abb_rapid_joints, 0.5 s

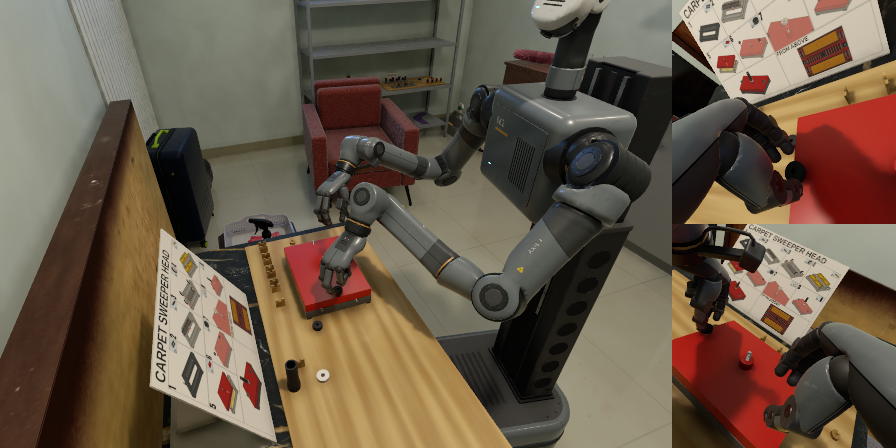R joints 5 27 -8 123 49 -73 4, 528 -151 146, 1 35 -94, 87 47 18, 33, tips 17 22 124, 26 72 125, 6 71 125, -13 40 66. L joints 32 16 -49 99 -3 -109 91, 552 62 99, -1 1 -100, -76 -65 1, 30, tips 16 -24 124, 26 -70 125, 6 -71 125, -13 -41 61. Torso joints 632. Base. Camera 632 766 748, -10 -82 -56, -99 13 -3
T_ROB_R: MoveAbsJ [5.1,27.1,-8.2,123.3,48.7,-72.5,4.0], vmax, fine, tool0;
T_ROB_R: g_MoveTo 33.4;
T_ROB_R: Set_thumb [17.0,21.9,123.6];
T_ROB_R: Set_index [25.8,72.3,124.7];
T_ROB_R: Set_middle [5.6,71.5,124.6];
T_ROB_R: Set_ring [-13.1,40.3,66.5];
T_ROB_L: MoveAbsJ [32.1,15.5,-48.8,98.7,-2.7,-109.4,90.5], vmax, fine, tool0;
T_ROB_L: g_MoveTo 29.5;
T_ROB_L: Set_thumb [16.2,-24.1,123.7];
T_ROB_L: Set_index [25.6,-69.7,125.3];
T_ROB_L: Set_middle [5.6,-70.7,124.5];
T_ROB_L: Set_ring [-13.3,-41.2,60.8];
Set_torso [632.0];
Set_base [0.0,0.0,0.0];

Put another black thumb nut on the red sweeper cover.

T_ROB_R: MoveAbsJ [24.1,17.9,-31.8,110.9,23.2,-75.8,16.7], vmax, fine, tool0;
T_ROB_R: g_MoveTo 33.8;
T_ROB_R: Set_thumb [17.0,21.1,123.8];
T_ROB_R: Set_index [26.1,71.7,124.3];
T_ROB_R: Set_middle [5.6,71.2,124.2];
T_ROB_R: Set_ring [-13.1,40.3,66.6];
T_ROB_L: MoveAbsJ [14.3,36.3,-34.3,127.0,9.5,-86.6,71.1], vmax, fine, tool0;
T_ROB_L: g_MoveTo 35.8;
T_ROB_L: Set_thumb [16.6,-20.5,123.7];
T_ROB_L: Set_index [26.4,-73.3,125.2];
T_ROB_L: Set_middle [5.6,-73.6,124.5];
T_ROB_L: Set_ring [-13.2,-40.3,66.3];
